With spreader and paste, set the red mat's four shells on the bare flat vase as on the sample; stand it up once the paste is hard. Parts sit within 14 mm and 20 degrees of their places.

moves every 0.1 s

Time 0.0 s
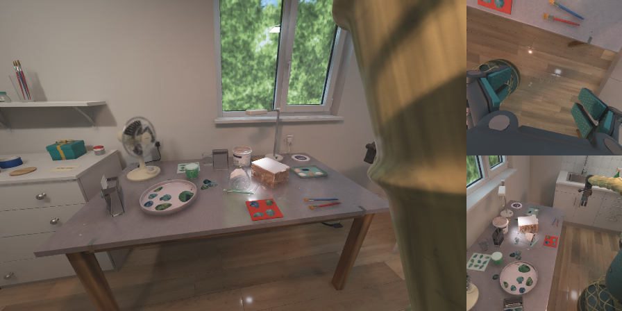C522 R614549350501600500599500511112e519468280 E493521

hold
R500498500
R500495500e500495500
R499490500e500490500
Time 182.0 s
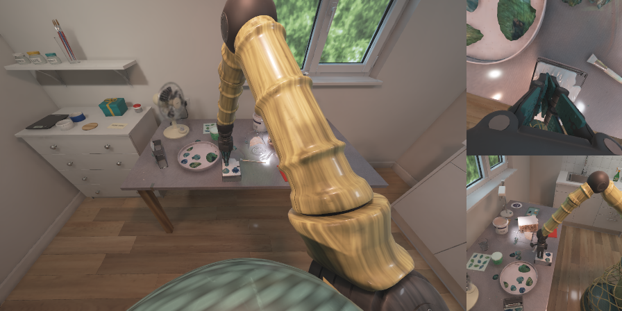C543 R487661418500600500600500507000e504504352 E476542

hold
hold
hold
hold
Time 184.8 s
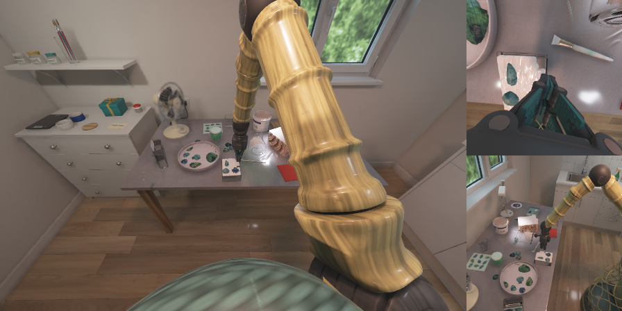C543 R506657416500600501598500481000e514498351 E476542

R572495494499527500500
R571497495500527499500
R571498497500527499500
R572501500500526499500
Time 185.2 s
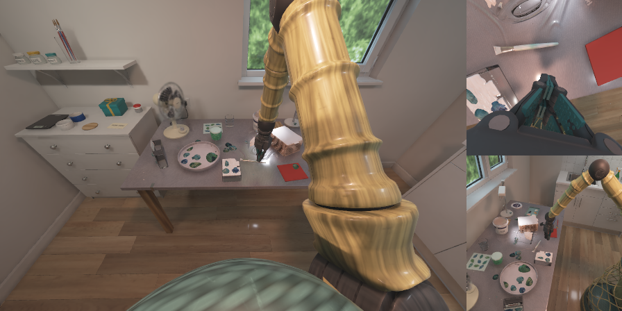C543 R541655414500600500580500440000e529495352 E476542

R573504502499526500500
R572508506499525500500
R570511509500523499500
R569513511500523499500
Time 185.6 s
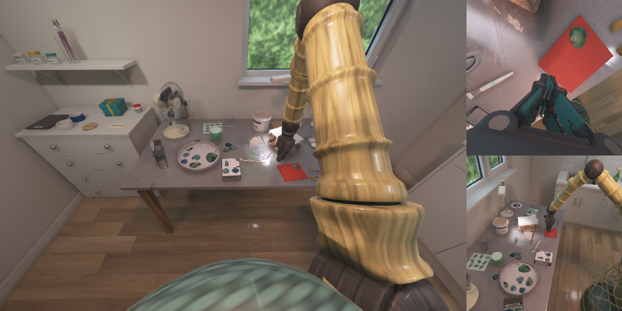C543 R572659416499600500553500415000e544500356 E476542

R569513511500523499500
R568513511500522499500
R564513511500521499500
R553516510501516499500
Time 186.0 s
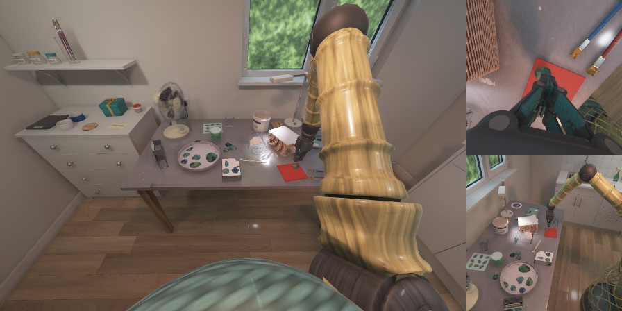C543 R600665420499600499523499403000e558510362 E476542

R540520508501510499500
R527519505500505499500
R516514504500503499500
R506507502
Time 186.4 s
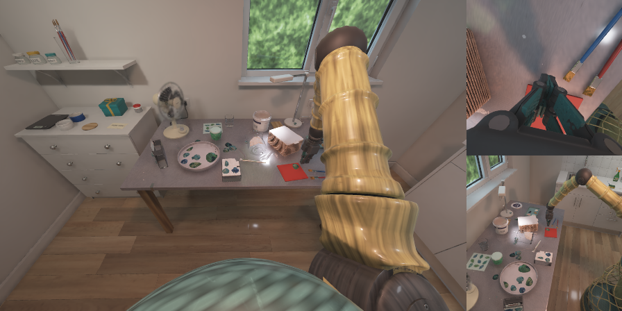C543 R611672423500600499515499401000e565519366 E476542

R501501500
hold
hold
hold
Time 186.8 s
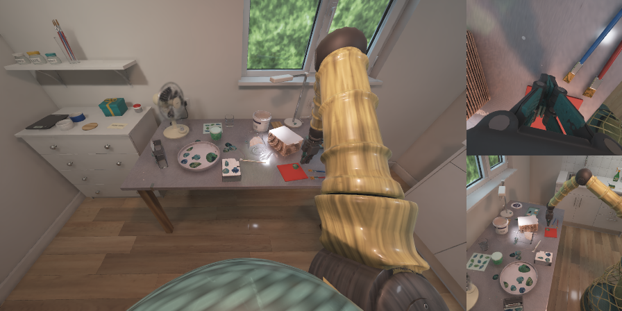C543 R611672423500600499516499401000e566520366 E476542

hold
hold
hold
R499499500
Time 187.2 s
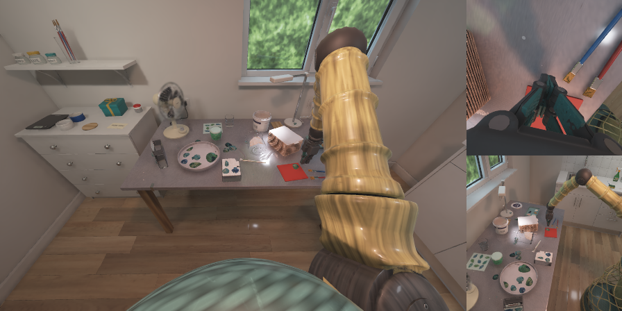C543 R611672423500600499516499401000e566520366 E476542

hold
R499499499
hold
R500502499501500500514
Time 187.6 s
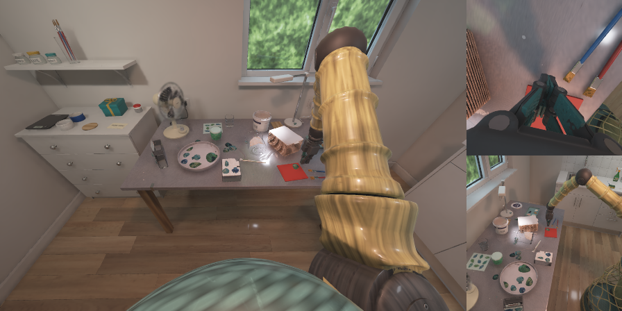C543 R611672423500600500516500401000e566520366 E476542

R500508500
R500511500500500500500
R500511500
R496508499
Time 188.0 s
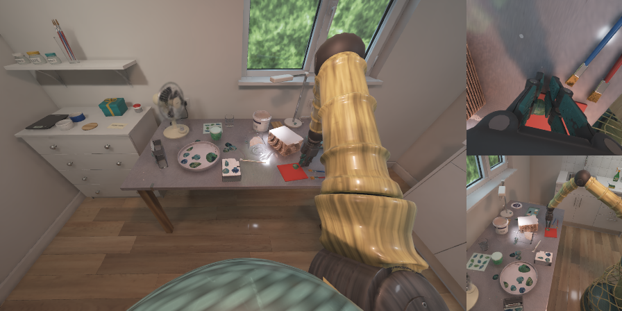C543 R611677423500600500516500401014e567522367 E476542

R490503497
R483499496
R476498495
R472498495
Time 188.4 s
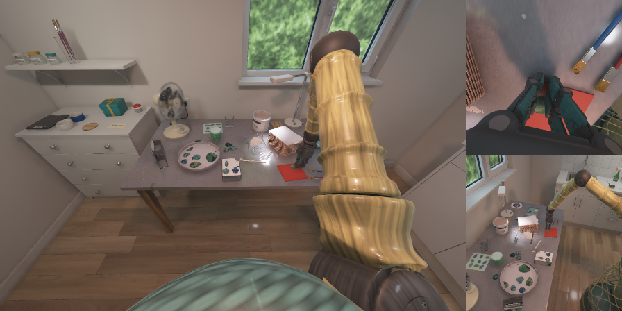C543 R603678421500600500516500401014e563521367 E476542

R470498495
R470498495
R470499494
R470499495
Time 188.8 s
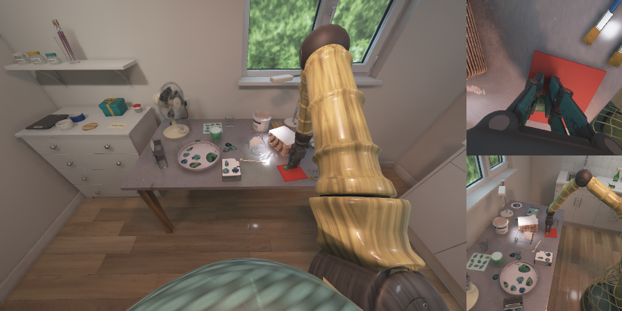C543 R590677419500600500516500401014e555518367 E476542

R470499494
R473499495
R478499496
R485500497
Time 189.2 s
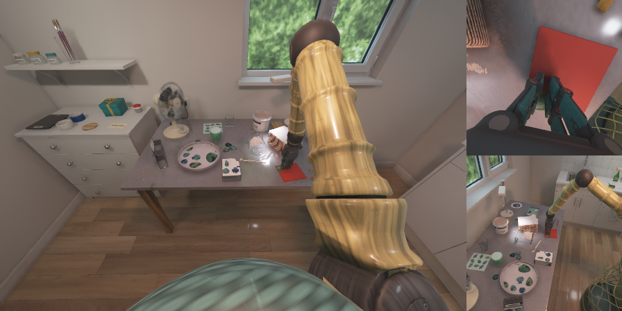C543 R580677418501600500516500401014e548516366 E476542

R493501498
hold
hold
R505502500500499500500
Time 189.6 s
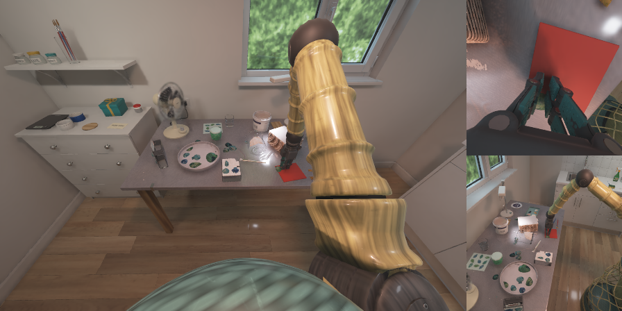C543 R579677418500600500516500401014e547516366 E476542

R508503501500498500500
R502503500
R491500498
R485498496
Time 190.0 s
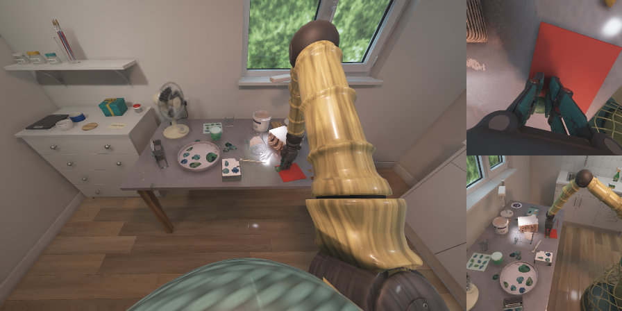C543 R578678417500600500517500402014e547516366 E476542

R485497496
R492498498
R498500500
hold
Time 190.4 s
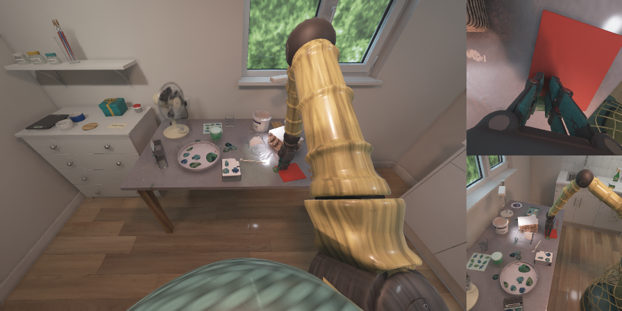C543 R575677417500600500517500402014e545515366 E476542

hold
hold
hold
hold
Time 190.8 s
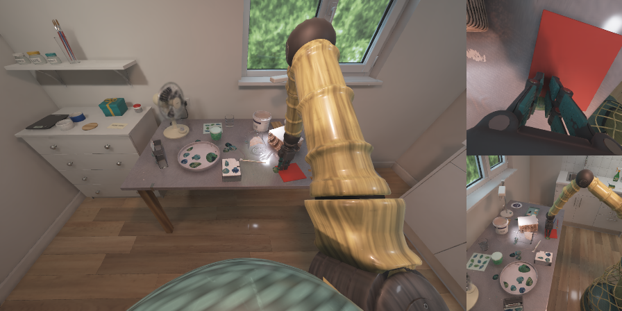C543 R575677417500600500517500402014e545516366 E476542

hold
hold
R499498500500500500540
R499491500500500500540
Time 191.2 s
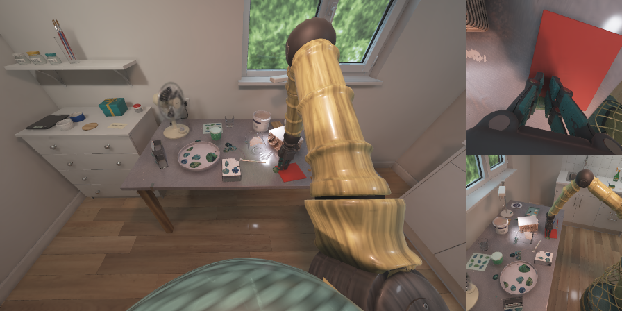C543 R575677417500600500517500402018e545515366 E476542

R497485499500500500540
R486487496500500500532
R474494493
R468499492500499500500
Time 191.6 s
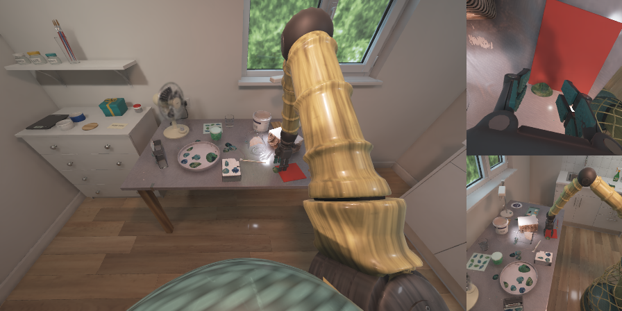C543 R568673415500600500518500402060e540511364 E476542

R470502493
R479509495
R488516497
R496516499
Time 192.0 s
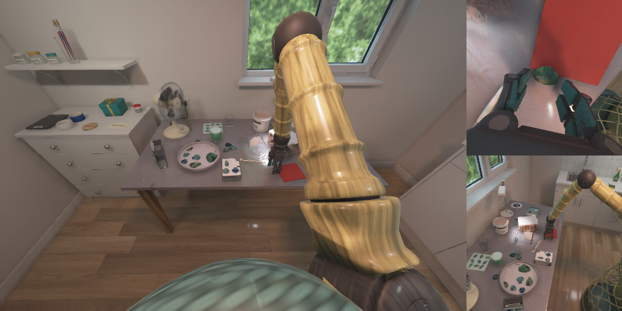C543 R561677413500600500518500402060e535513365 E476542

R499512500
R500506499
hold
hold
